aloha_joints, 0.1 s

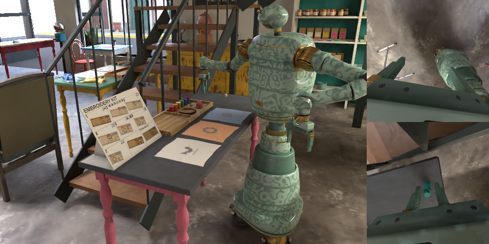R joints -24 50 74 53 79 -115 22, 39 -782 880, 0 0 -100, -84 -55 0, 33. L joints -43 76 20 132 89 -90 64, 259 402 891, 0 0 -100, 0 -100 0, 110. Torso joints 369. Base. Camera 1385 1355 1520, -45 -83 -35, -88 48 -2
[-0.754, 1.329, 0.354, 2.299, 1.560, -1.565, 1.110, 1.00, -0.415, 0.874, 1.299, 0.929, 1.377, -2.014, 0.382, 0.30, 0.369, 0.000, 0.000, 0.000]

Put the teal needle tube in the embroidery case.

[-0.754, 1.328, 0.354, 2.299, 1.560, -1.565, 1.110, 1.00, -0.411, 0.871, 1.292, 0.924, 1.369, -1.999, 0.373, 0.30, 0.369, 0.000, 0.000, 0.000]
